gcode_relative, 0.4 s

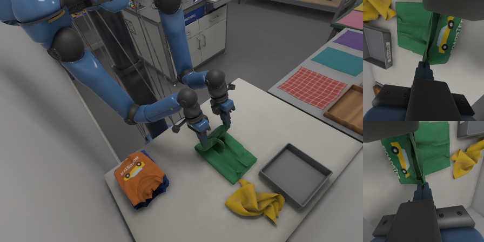R 473 16 138, 31 0 -95, 95 0 31, 5. L 471 157 139, 31 1 -95, -95 0 -31, 4. Base. Camera 790 -222 796, -56 28 -78, 61 78 -16

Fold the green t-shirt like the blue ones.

T1 G91 G1 X53.9 Y1.0 Z-21.4 A-0.4 B7.8 C0.0 S6.6
T2 G91 G1 X53.5 Y0.4 Z-22.3 A-0.4 B7.7 C-0.1 S6.3
